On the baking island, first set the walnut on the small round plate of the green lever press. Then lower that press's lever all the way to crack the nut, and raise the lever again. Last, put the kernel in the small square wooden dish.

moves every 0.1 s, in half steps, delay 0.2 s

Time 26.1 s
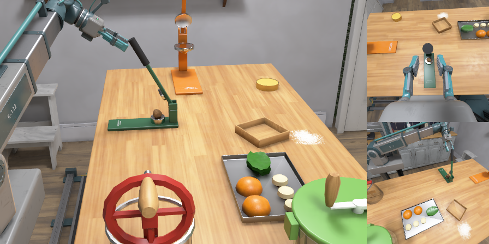C526 R450599598582557507509500400042e400573569

R528502502
hold
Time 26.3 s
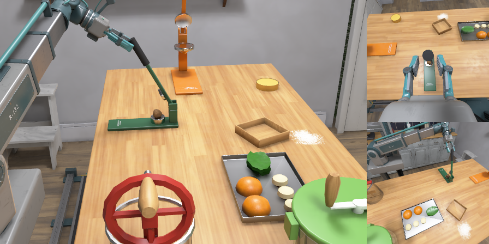C526 R454600598582557507508500400042e405574570

hold
R502500500498500500460
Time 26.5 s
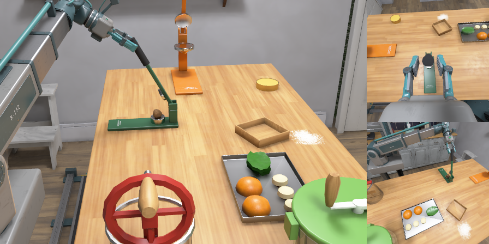C526 R456600598582557507508500400042e406574570

R502500500498500500460
R502500500500500500460
R500500500500500500500
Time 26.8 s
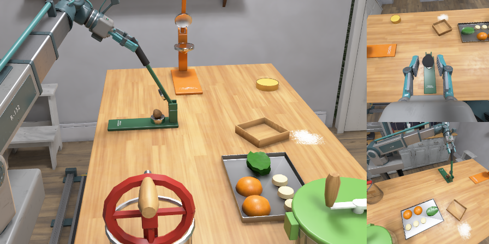C526 R456600598582557507508500400042e406574570

R500500498500500500463
hold
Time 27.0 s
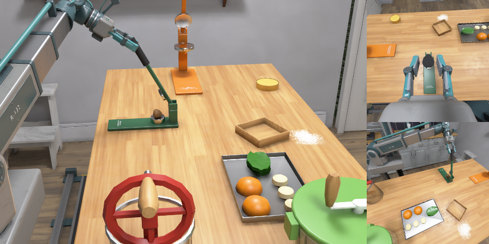C526 R456600598582557506508500400037e407574571

hold
hold
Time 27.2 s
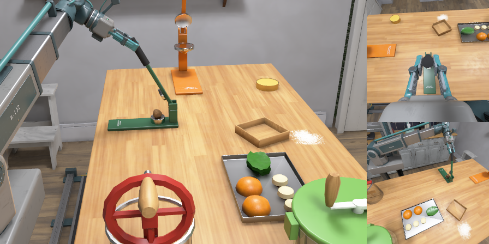C526 R456600598582557507508500400024e407574571

R498502502
R486508500
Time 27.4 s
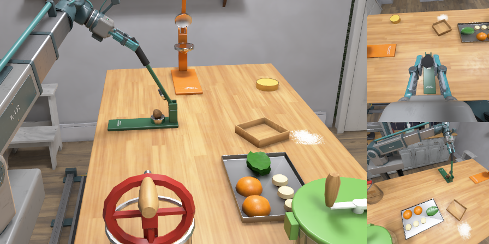C526 R456600598582557506508500400023e407574570

R472516498
R452530497
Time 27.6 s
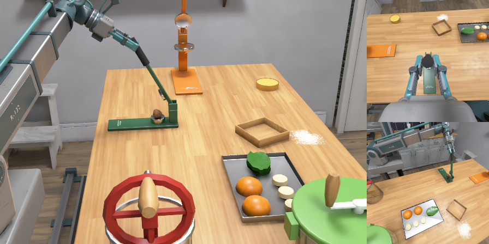C526 R456600598582557506508500400023e406574571

R436544495
R424560493
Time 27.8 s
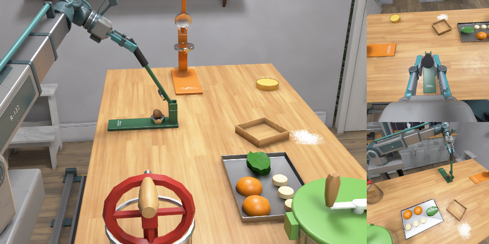C526 R454601598582557506508500400023e405575570

R420570495
R420580495
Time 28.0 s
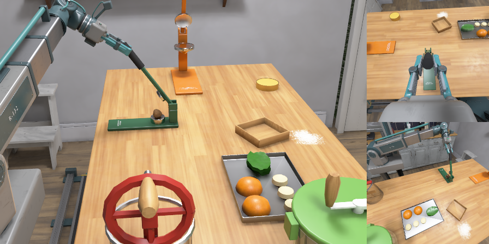C526 R449605597582557506508500400023e401577570

R424588495
R430594496
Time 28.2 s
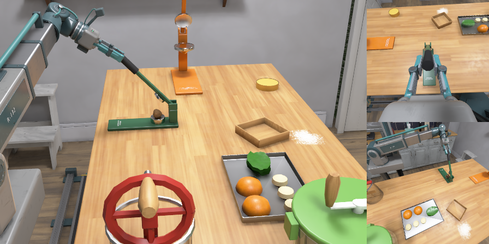C526 R443610597582557506508500400023e396582569

R438600495
R446604496
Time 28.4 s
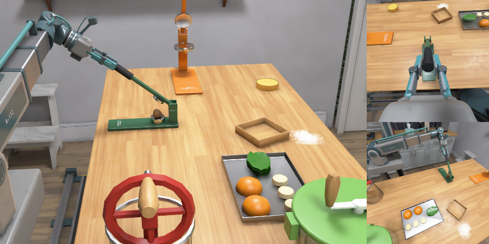C526 R437617596582557506508500400023e391587568

R454606498
R462608499
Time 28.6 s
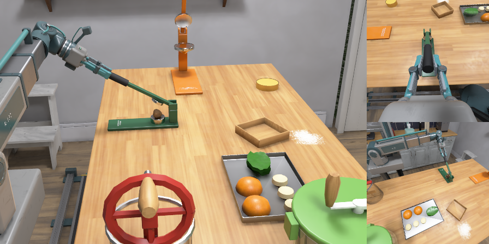C526 R432625596582557506508500400023e386594568

R470606500
R478594501
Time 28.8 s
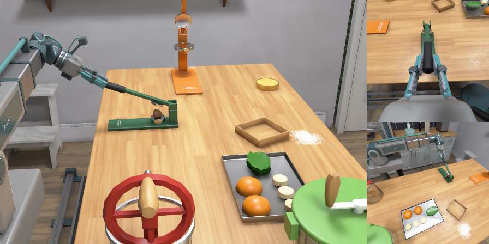C526 R428633596582557506508500400023e383601567

R486580500
R492560501
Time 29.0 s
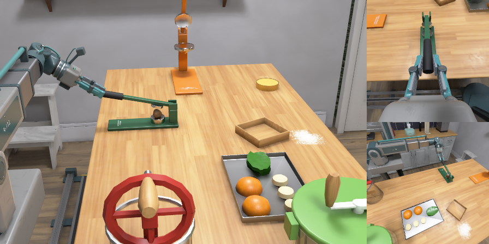C526 R426642595582556506508500400023e380608567

R494548501
R496540501
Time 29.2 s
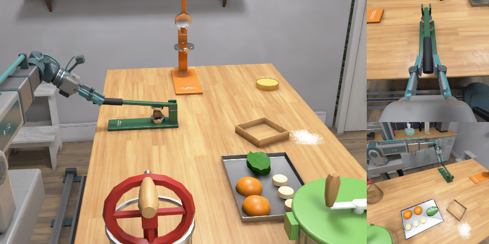C526 R425649595582556507508500400023e379616567

R498538502
R498534502
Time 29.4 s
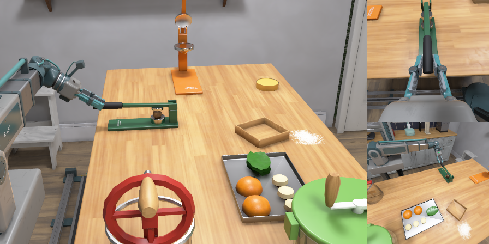C526 R425652595582556507508500400023e379619567

R498530502
R498528502
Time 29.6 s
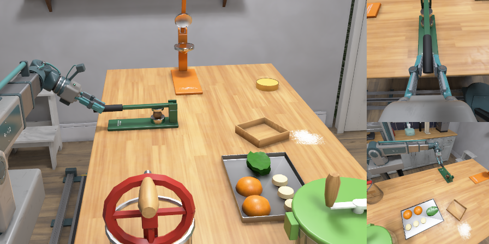C526 R425654595583556507508500400023e379620567

hold
hold
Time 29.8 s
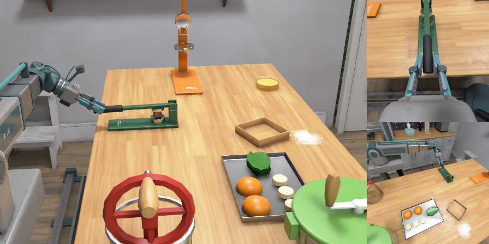C526 R425654595583555507508500400023e379621567

hold
R498508502
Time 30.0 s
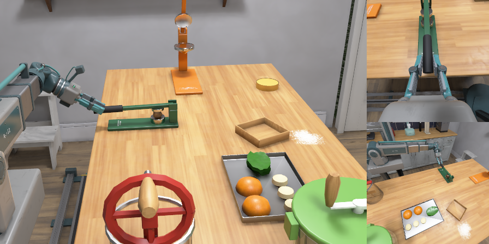C526 R425655595584555507508500400023e379622567

R498488502
R500458502
R504428503
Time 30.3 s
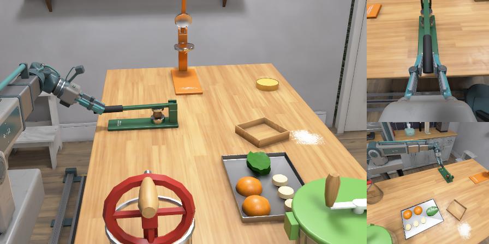C526 R425655595584555507508500400023e379622567

R510398503
R520384505
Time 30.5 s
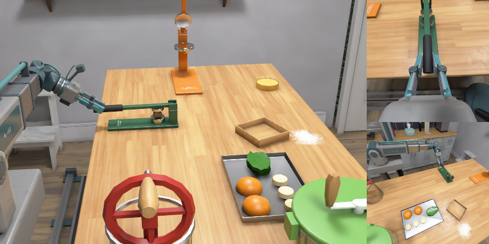C526 R425653595582557507508500400023e379620566

R530380504
R540378506
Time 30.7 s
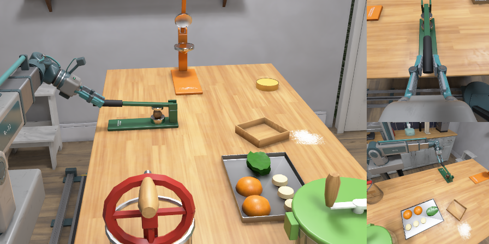C526 R425644595581558506508499400023e381609567

R551382507
R559386508
